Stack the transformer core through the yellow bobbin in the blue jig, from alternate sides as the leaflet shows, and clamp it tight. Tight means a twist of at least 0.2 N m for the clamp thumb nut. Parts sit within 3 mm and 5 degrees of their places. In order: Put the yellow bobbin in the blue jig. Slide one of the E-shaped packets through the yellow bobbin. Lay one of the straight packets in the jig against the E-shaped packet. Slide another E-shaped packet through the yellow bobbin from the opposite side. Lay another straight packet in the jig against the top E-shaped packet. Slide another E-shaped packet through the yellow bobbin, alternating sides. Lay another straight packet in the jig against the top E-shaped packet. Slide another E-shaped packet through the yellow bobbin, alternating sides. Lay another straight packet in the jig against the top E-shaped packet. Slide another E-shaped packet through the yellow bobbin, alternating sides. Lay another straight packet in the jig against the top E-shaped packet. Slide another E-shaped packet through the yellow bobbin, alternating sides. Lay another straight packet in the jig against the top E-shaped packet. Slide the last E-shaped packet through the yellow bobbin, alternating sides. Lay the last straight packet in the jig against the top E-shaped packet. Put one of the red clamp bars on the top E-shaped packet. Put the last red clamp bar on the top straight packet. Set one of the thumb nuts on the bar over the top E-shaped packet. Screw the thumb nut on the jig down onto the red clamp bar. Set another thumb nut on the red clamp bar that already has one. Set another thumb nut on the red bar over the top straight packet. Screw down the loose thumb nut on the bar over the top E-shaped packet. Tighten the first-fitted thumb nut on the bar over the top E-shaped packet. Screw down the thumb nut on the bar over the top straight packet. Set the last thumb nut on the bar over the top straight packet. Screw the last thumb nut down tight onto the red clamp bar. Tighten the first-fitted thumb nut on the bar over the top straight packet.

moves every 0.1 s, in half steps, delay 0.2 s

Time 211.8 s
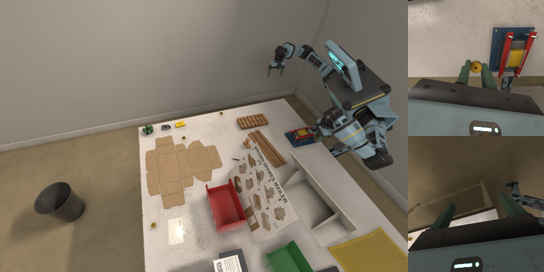C549 R651741633501600500599499512100e717706666 L673742449500600500499500600024e717716393

B506461503
B507461503
B507461503
B507461503
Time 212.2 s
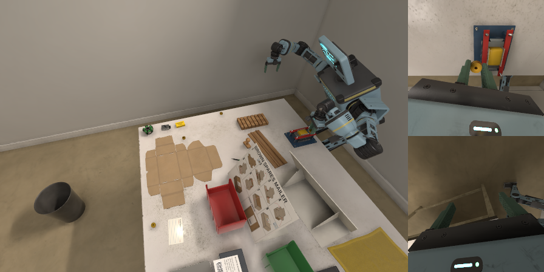C549 R648741647501600500599499512100e713706682 L671742463500600500498500600024e715716410

B506462502
B506463502
B506464503
B506464503
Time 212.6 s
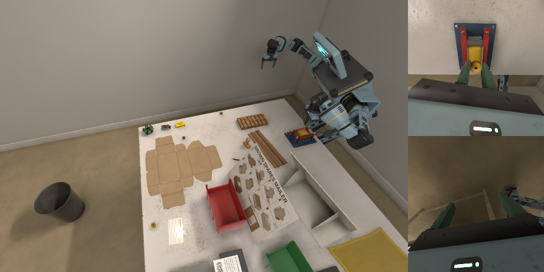C549 R643741663501600500599499513100e709706699 L668742479500600500498500600024e713716426

B506465502
B506465502
B506466502
B506467502
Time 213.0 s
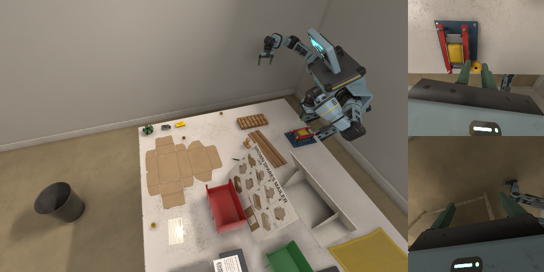C549 R639741680501600500599499514100e704706714 L665742496500600500497500600024e711716442

B506468503
B505469503
B505469502
B505471501
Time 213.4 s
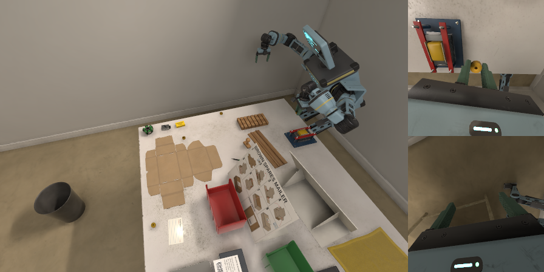C549 R635741694501600500599499515100e700706729 L663742510500600500496500600024e709716456

B505472502
B505472502
B504473502
B504475502
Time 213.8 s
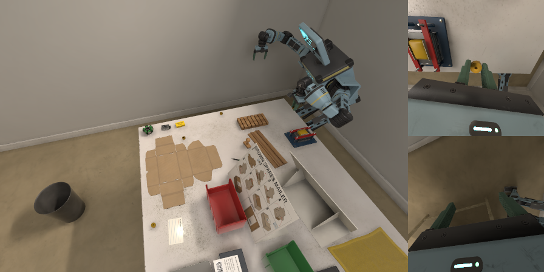C549 R632741706501600500599499515100e697706741 L660742523500600500495500600024e707716468

B504476502
B504477501
B504478501
B503480501
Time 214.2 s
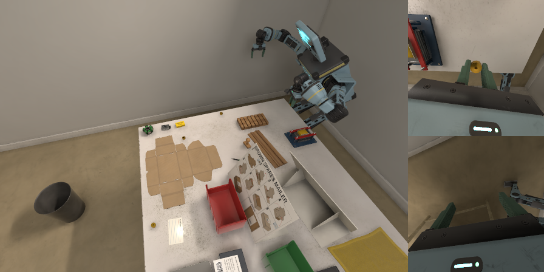C549 R629741717501600500599499516100e694706752 L659742533500600500495500600024e705716479

B503481502
B503482502
B503483501
B503485501
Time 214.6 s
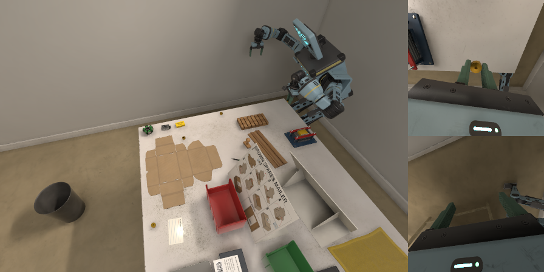C549 R627741725501600500599499516100e691706761 L657742542500600500494500600024e704716488

B502486501
B502487501
B502489501
B502490501
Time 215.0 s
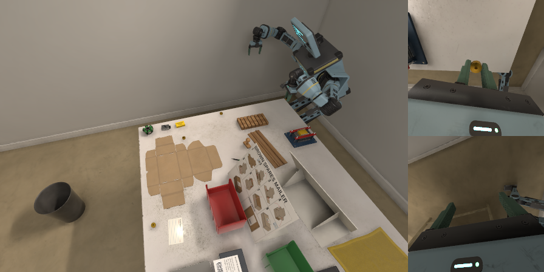C549 R625741731501600500599499517100e689706767 L656742548500600500494500600024e703716495

B501491500
B501493500
B501494500
B501495501
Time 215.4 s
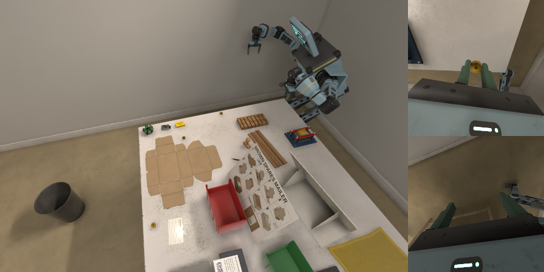C549 R623741736501600500599499517100e688706772 L655742553500600500494500600024e702716499

hold
B500499500
B501499500
B503497504
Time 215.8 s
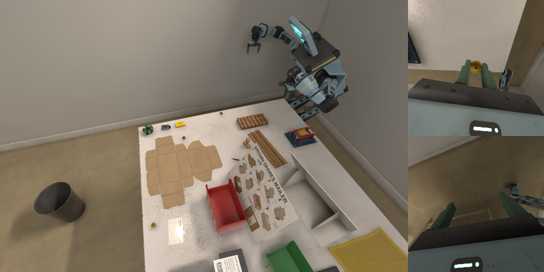C549 R623741738501600500599499517100e687706774 L654742555500600500494500600024e702716501

B506494508
B510491513
B513488518
B516484522
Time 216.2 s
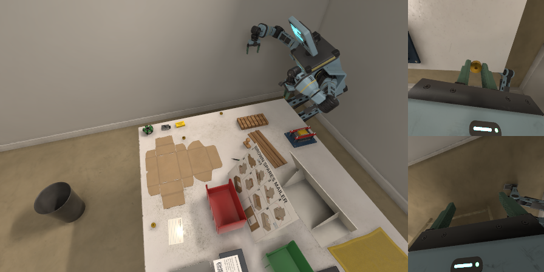C549 R620741737501600501598499518100e684706774 L654742554500600500493500600024e702716502

B520481526
B523479530
B526477535
B528475538
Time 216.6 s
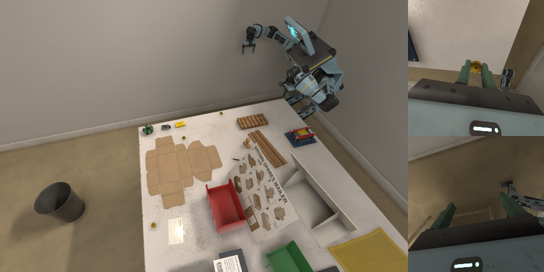C549 R607741734501600501597499525100e668706775 L653742554499600500486500599024e704716505

B531473540
B533471543
B535468547
L498500500500500498500 B537467549
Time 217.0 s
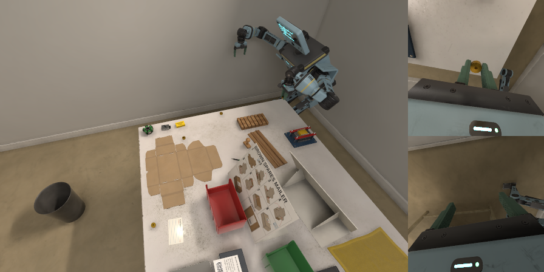C549 R584741727501600501593499535100e640706775 L650742553499600500475500597024e706716510

B539466551
B540465552
B541464554
B542464555
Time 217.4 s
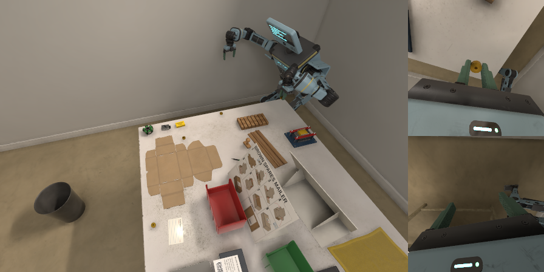C549 R556741714501600501587499549100e604706769 L647742552500600500461500592024e709716517

B542464555
B541464555
B541464555
B541464554
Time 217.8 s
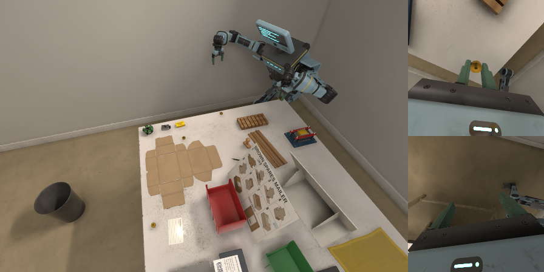C549 R527741693501600501578499563100e565706756 L643742549500600500446500584024e710716525

B540465552
B539465551
B538467549
B536469547
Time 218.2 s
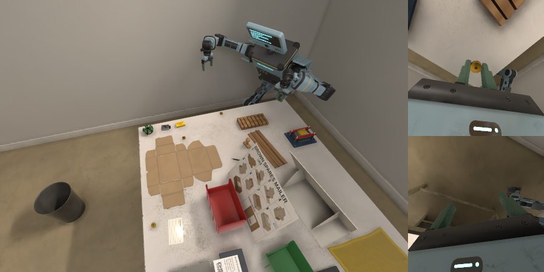C549 R502741669500600501566499575100e529706737 L641742546500600500433500574024e711716534

B533470544
B531472542
B528475538
B526476535
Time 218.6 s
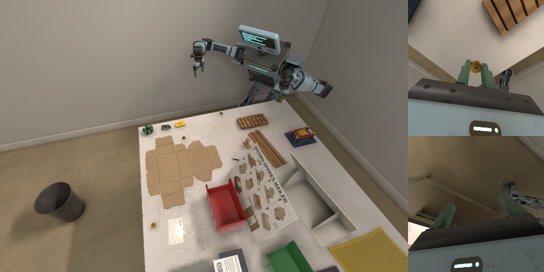C549 R483741644500600501554499584100e500706716 L639742543500600500423500563024e710716541

B523479530
B520481527
B517484523
B514487519
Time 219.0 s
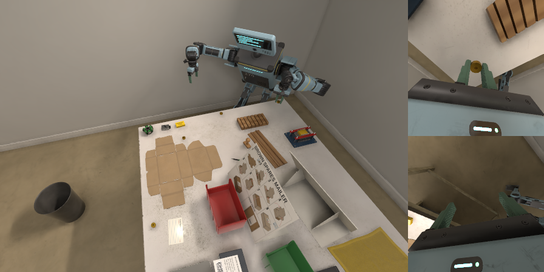C549 R472741625500600501545499589100e481706698 L638742541500600500416500555024e708716547

B510491514
B506494509
B503497504
hold
